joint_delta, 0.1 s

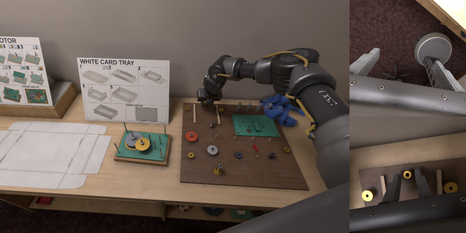R joints 84 32 -111 65 -51 -12 -41, 695 -365 37, 37 -10 -92, -25 -97 0, 29. L joints 3 123 4 139 -68 26 145, 295 458 312, 0 0 -100, 0 -100 0, 110. Torso joints 759. Base. Head -17 48. Camera 125 -23 653, 64 -19 -75, -29 -96 0

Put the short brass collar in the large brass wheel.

R500499500496501502498471 B500500500 E500500
